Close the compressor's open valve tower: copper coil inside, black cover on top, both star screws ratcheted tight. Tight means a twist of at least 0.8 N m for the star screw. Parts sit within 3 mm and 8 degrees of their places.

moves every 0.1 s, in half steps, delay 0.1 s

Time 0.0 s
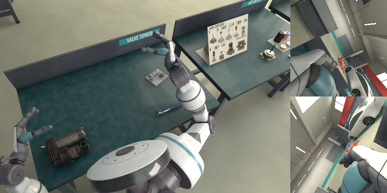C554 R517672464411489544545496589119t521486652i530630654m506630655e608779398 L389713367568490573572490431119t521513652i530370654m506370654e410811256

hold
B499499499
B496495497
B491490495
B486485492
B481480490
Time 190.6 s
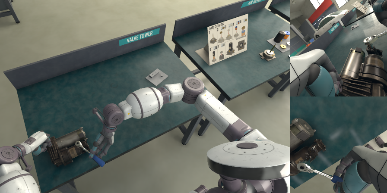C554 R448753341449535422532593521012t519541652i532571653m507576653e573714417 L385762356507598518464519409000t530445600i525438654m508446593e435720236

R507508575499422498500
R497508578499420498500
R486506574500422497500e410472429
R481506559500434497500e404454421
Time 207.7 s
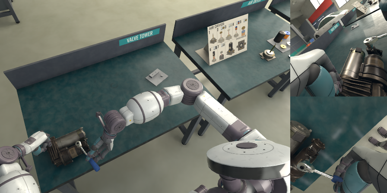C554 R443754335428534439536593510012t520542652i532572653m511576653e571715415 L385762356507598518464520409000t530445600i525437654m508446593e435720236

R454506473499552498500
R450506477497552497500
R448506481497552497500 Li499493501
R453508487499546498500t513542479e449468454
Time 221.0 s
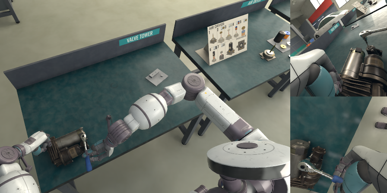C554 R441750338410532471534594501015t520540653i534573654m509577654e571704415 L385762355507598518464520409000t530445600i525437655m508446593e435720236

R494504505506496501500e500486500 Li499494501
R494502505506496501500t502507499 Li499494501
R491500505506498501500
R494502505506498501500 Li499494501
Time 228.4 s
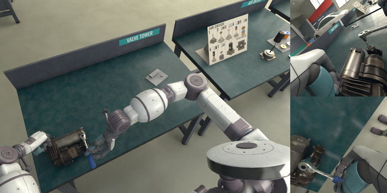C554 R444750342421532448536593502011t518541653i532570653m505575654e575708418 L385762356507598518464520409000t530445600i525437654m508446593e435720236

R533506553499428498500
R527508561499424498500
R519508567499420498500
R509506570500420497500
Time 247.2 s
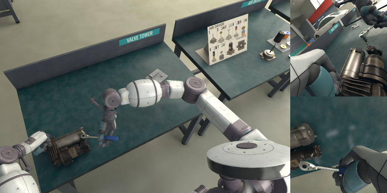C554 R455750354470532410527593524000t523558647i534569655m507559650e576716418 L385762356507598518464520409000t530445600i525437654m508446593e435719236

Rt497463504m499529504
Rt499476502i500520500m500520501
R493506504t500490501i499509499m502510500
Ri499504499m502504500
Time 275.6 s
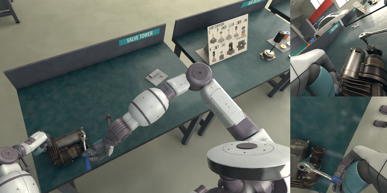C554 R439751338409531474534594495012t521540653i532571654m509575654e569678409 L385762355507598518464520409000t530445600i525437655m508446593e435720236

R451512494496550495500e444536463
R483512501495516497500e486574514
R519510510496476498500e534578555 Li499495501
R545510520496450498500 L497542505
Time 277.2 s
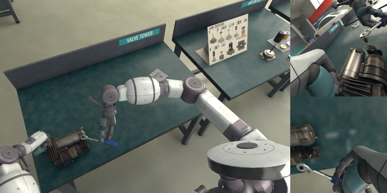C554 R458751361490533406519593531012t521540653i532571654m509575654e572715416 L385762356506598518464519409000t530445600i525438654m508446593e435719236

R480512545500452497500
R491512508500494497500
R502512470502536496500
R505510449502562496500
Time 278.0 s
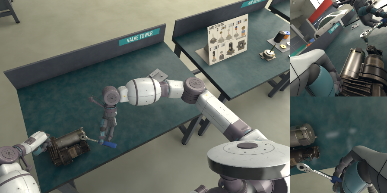C554 R457751356472533410524593526012t521540653i534571654m509575654e577716419 L385762356507598518464519409000t530445600i525437654m508446593e435720236

R463512442499576496500
R458510452497572497500
R451510460496570495500
R447510466496568495500
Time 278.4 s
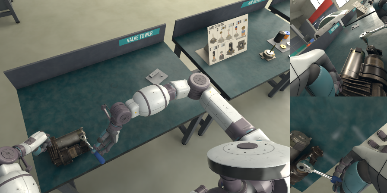C554 R449751344428532438534594510012t521540653i534571654m509575654e580709421 L385762355507598519464520409000t530445600i525437655m508446593e435720236

R445512470497566497500e440450459
R441512478497566497500e428494450
R439510485496564495500e426538447
R441512491496560495500e429536445
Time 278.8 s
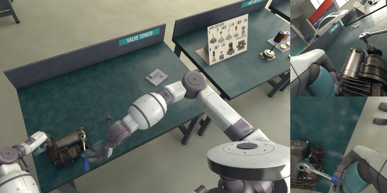C554 R438751338408532479534594493012t522540653i534571654m509575654e568700413 L385762355507598519464520409000t530445600i525437655m508446593e435720236

R467510501496532498500e466512471
R508510509496490498500i497486495e518512516 Li500495501
R539508520496458498500
R551510528496440498500 L497542505i500496500
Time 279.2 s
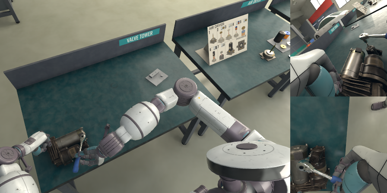C554 R432751337405532498532594486012t522540653i534571654m509575654e561704407 L385762355507598519464520409000t530445600i525436655m508446593e435719236

R550510536495434497500
R547510542495434497500e569530547
R542508548495434497500e558532536
R537510555497432497500
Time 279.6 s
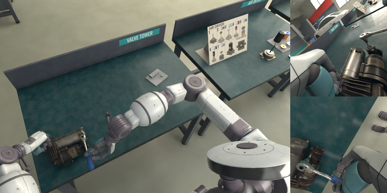C554 R444751340416533456536593502012t521540653i534571654m509575654e575710418 L385762356507598518464520409000t530445600i526437654m508446593e435720236

R531512560497430497500
R525510568496426495500
R518510576496422495500 Li499495501
R509512580497420497500
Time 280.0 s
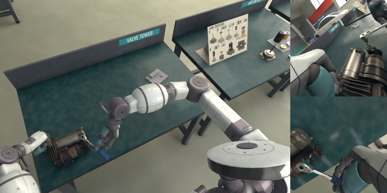C554 R454751350449534421531593520012t521540653i534571654m509575654e580718421 L385762356507598518464520409000t530445600i526437654m508446593e435720236

R497514578497422497500
R486512574499424496500 Li499495501
R479512563499434496500e402458428
R480510548499450496500
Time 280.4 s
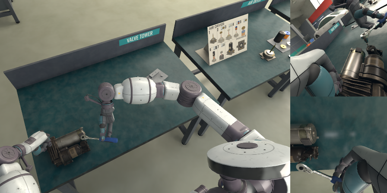C554 R458751365501533406515593533012t521540653i533571654m509575654e567718412 L385762356507598518464519409000t530445600i525438654m508446593e435720236

R489508512502490496500
R501510476502530496500
R505510452500560497500 Li499495501
R500510440499574496500
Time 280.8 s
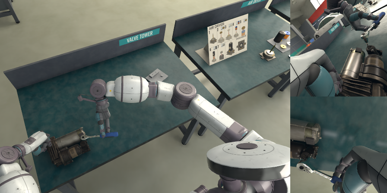C554 R458751367511533406512593534012t521540653i533571654m509575654e563714409 L385762356507598518464520409000t530445600i525437654m508446593e435720237

R494510433499578496500 Li499494501
R481510430499580496500e562492537 Li499494501
R470510432499582496500e536472522 Li499494501
R465510441497578497500e512460508
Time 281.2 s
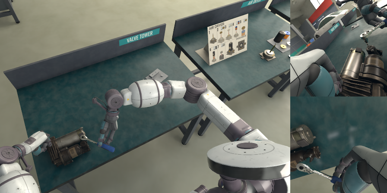C554 R456751353461533414528593523012t521540653i533571654m509575654e579716420 L385762356507598518464520409000t530446600i525437654m508446593e435720236

R459512450497572497500
R453510458496568495500 Li499495501
R450508464496566495500
R445510470496566495500
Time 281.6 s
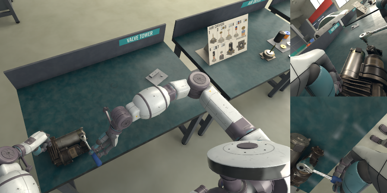C554 R447751342422532447535594506012t521540653i533571654m509575654e578706420 L385762355507598518464520409000t530446600i525437654m508446593e435719236

R441510476496566495500e428486450
R441512481497564497500e427534449
R443514490497560497500e431538448
R463508499496538498500
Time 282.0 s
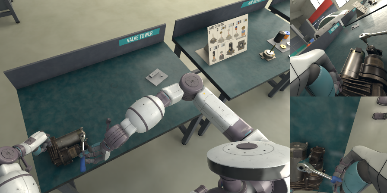C554 R435751337406532488533594489012t521540653i534571654m509575654e564702410 L385762355507598518464520409000t530446600i525437654m508446593e435720236

R501512507496496498500
R534510516495460497500
R551508528495440497500
R552508535495434497500
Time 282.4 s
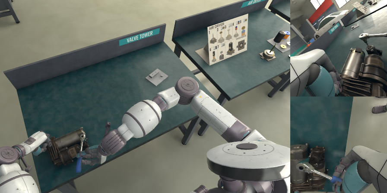C554 R435752337406532490534594489012t521540653i534571654m509575654e564704410 L385762355507598518464520409000t530445600i525437654m508446593e435720236

R549512540496432498500e571530548
R544510547496432498500e559532537
R537508552495434497500
R533512559496432495500
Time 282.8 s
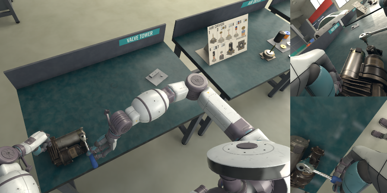C554 R447751342422533447535593506012t522540653i534571654m509575654e578710420 L385762356507598518464520409000t530445600i525437654m508446593e435720236

R528512565497426497500
R521512573497422497500
R509512578496420495500
R498508577498422494500
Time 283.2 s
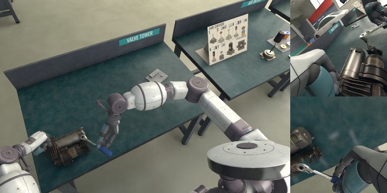C554 R456751353460533415528593523012t521540653i534571654m509575654e580719420 L385762356507598518464519409000t530445600i525437654m508446593e435720236

R488512574499424496500
R481512565499432496500e402456428 Li499494501
R478510552499444496500e404440424 Li499494501
R483506532502466496500e437456445 Li499494501
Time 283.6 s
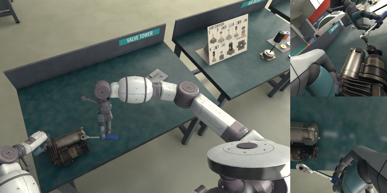C554 R458752367511532406512593534012t521540653i533571654m509575654e563715409 L385762356507598518464519409000t530445600i525438654m508446593e435720236

Re470482473 Li499494501
Li499494501
hold
R493510501499502496500 Li499494501
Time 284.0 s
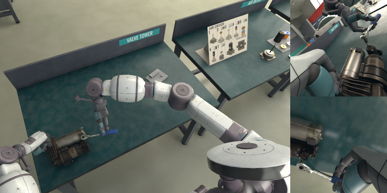C554 R457751371525533409507593536012t521540653i534571654m509575654e556709403 L385762356507598518464520409000t530445600i525437654m508446593e435720236

R500510487500518497500
R505510468500540497500 Li499494501
R506510451500560497500 Li499494501
R502510439499572496500t515547475i498487494e590502566 Li499494501
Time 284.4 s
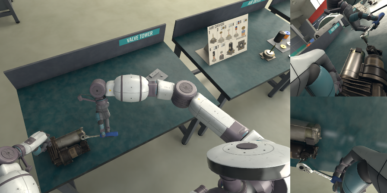C554 R458751368512533406511593534012t521540653i533571654m509575654e563711409 L385762356507598518464520409000t530445600i525437654m508446593e435720236

R494508433499578496500
R483508431499580496500
R474510433499580496500 L496544501
R467510441497576497500 Li499494501
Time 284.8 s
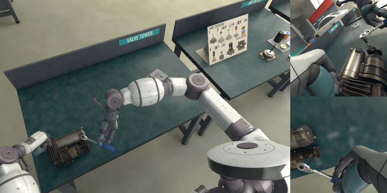C554 R456751353462533414527593524012t521540653i534571654m509575654e580710421 L385762355507598518464520409000t530445600i525437654m508446593e435719236

R461510452496570495500 Li499494501
R456510459496566495500e471424477
R452510464499564496500
R449510469499564496500
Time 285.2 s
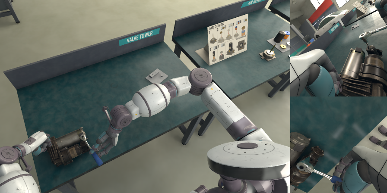C554 R447751342423532444534594506012t522540653i534571654m509575654e579697420 L385762355507598518464520409000t530445600i525437655m508446593e435719236

R447510476496562495500 Li499495501
R444512482496562495500e431450435
R443512487496560495500e432500445
R450512492497552497500e440544461 Le500506503
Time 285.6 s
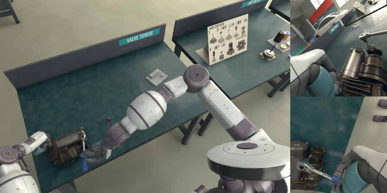C554 R436751338407532483534594491012t522540653i534571654m509575654e566681407 L385762355507598519464520409000t530445600i525437655m508446593e435720236

R484510503496516498500e484576505
R520510512496476498500e539576551
R546508522495448497500e569560568
R551508531495438497500 L497542505
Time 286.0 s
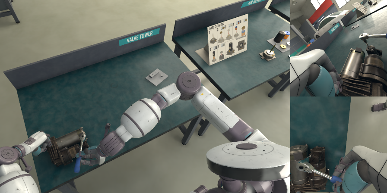C554 R433752337406532495533594487012t522541653i534571654m509576654e562692407 L385762355507598519464520409000t530445600i525437655m508446593e435720236

R548510536496436498500 L497542503i499495501
R544512541496436498500e566584549
R541510550495434497500e553588537
R537510555495432497500
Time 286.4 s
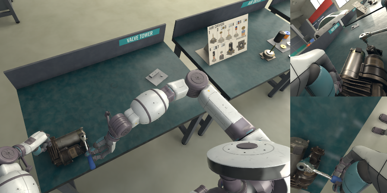C554 R445751341418533453536593504012t522541653i534571654m509576654e576704419 L385762355507598518464520409000t530445600i525437654m508446593e435720236

R529510561497430497500
R524512571497424497500
R515510575496422495500
R505510579496422495500
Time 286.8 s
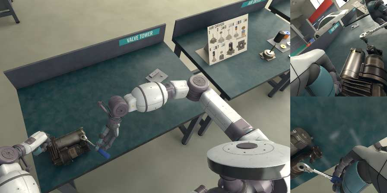C554 R455751351453534418530593521012t522541653i534571654m509576654e580716421 L385762356507598518464520409000t530445600i525437654m508446593e435720236

R494512578499422496500
R484510572499426496500
R477510560499436496500
R481512536500460497500
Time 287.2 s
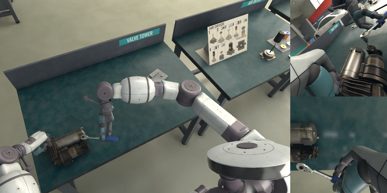C554 R458751366505533406515593533012t521541653i534571654m509576654e566716411 L385762356507598518464519409000t530445600i525438654m508446593e435720236

R492510499500504497500
R502510467500542497500
R504512448500564497500
R498512437500574497500 Li499494501
